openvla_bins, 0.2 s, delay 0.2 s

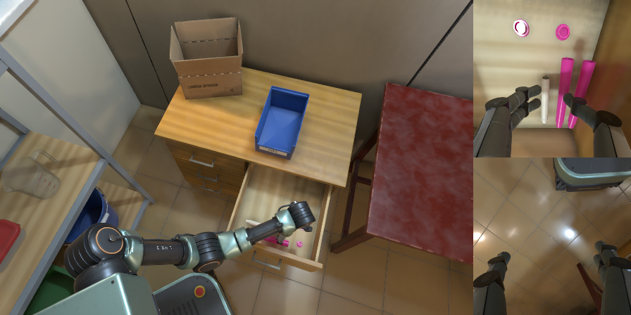R 244 625 896, 4 43 90, -45 -80 40, 126, tips 0 -75 146, 12 74 147, -12 74 147. L 166 281 1104, -15 43 89, -28 84 -46, 33, tips 0 26 145, 12 -24 146, -12 -25 146. Camera 1625, -4 -43 -90

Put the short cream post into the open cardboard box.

128 128 128 128 128 128 255 128 128 128 128 128 128 128 128 128 128 128 128 128 128 128 68 128 128 128 128 128 128 128 128 128
